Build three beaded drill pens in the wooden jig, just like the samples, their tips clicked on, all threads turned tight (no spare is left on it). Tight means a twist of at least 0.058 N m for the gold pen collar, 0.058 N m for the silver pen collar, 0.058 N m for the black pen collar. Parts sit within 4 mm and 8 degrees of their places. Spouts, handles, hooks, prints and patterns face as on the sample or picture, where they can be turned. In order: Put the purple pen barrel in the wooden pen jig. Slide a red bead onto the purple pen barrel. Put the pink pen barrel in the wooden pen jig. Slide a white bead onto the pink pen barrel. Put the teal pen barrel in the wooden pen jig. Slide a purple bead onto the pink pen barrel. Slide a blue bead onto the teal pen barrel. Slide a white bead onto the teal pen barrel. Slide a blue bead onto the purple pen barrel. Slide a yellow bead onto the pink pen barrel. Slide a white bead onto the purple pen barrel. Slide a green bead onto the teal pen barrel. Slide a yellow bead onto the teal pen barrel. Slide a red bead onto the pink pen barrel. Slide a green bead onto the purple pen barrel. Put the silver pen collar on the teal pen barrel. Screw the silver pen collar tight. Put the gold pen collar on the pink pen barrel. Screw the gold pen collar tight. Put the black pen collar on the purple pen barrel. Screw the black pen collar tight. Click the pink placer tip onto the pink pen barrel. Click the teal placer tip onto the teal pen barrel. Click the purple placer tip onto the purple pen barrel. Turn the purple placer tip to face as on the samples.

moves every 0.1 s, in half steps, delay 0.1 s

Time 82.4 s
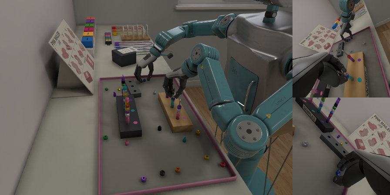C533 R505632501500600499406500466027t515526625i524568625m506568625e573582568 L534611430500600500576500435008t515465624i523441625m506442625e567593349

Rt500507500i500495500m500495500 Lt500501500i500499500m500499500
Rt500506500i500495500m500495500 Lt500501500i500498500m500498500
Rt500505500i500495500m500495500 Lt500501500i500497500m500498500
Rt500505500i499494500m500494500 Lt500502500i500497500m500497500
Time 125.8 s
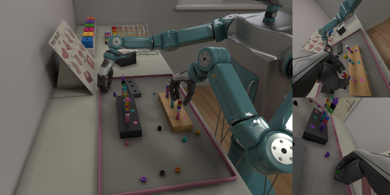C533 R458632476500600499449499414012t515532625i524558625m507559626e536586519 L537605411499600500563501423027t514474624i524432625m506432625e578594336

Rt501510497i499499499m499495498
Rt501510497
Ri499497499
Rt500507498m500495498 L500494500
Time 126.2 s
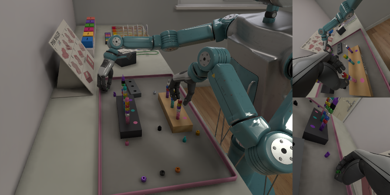C533 R458632476500600499449499414009t515535624i523559625m506559625e536586519 L537605411499600500563501423027t514474624i524432625m506432625e578594336

L500484500
Ri500497499 L499468494500498500500
L498448486500492500500
L498438467500488498500
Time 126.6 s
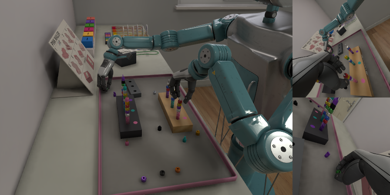C533 R458632476500600499449499414009t515535624i523558625m506559625e536586519 L537600410499600500564501423027t514474624i524432625m506432625e576590335

L496438442500486500500
R502496498 L496454418500486500500
R507488497 L495478402500484500500
R517478495e506498525 L492498393498484500500
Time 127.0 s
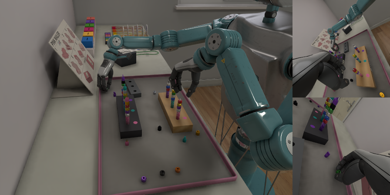C533 R458631476500600499449499414008t515535624i524558625m506558625e536586519 L536590400499600500571501429027t514474624i524432625m506432625e579585330

R535470488 L491510391498484500500
R554462481 L493512399500486500500
R572456474t500508498i499497499 L495512412500486500500
R582454470t500509498i499496499m500494497 L496510432498490500500
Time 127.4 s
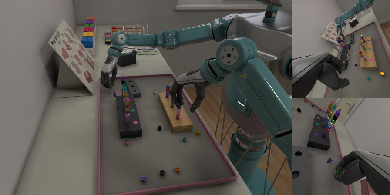C533 R467624473500600500449499414008t515535624i524558625m506558625e540587529 L535591375499600501579501439027t514474624i524432625m506432625e598583318

R589456467t500510497m500493497 L497508457498494500500
R591458467 L498504477
R591458467
R591458465
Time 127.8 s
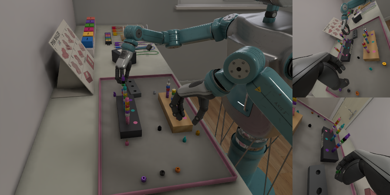C533 R483616467499600500449499414008t515535624i523558625m507558625e543588536 L534592367500600500581500442027t514474624i524432625m506432625e602582316

R591460465e505490517
R591460465e502488513
R591460465
R589462465
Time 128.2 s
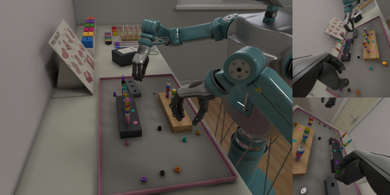C533 R505607459499600500449499414008t515535624i523558625m507558625e545586540 L534592367500600500581500442027t514474624i524432625m506432625e602582316

R589464467
R582468470
R572474474
R552484479
